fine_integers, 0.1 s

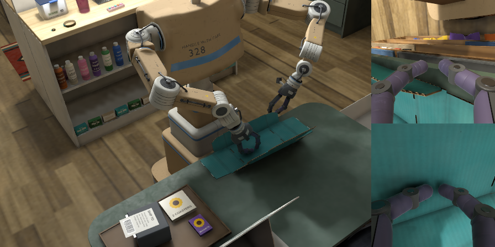R 438 -47 17, 12 44 -89, 6 89 45, 6, tips 0 -9 142, 0 14 147. L 327 161 26, -15 -56 -81, 5 82 -57, 12, tips 0 15 146, 0 -14 146. Base. Camera 1369 -875 1196, -67 38 -64, 56 83 -9
43822,-4724,1694,1326,29513,6895,576,0,-850,14175,0,1386,14659,32670,16086,2610,-1334,-28744,9011,1234,0,1493,14642,0,-1401,14625,0,0,0

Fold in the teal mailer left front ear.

43297,-5218,57,1328,29653,6644,4920,0,-5246,14974,0,1434,14591,32727,16014,2585,-1322,-28738,9009,1266,0,1426,14579,0,-1464,14609,3,-3,3
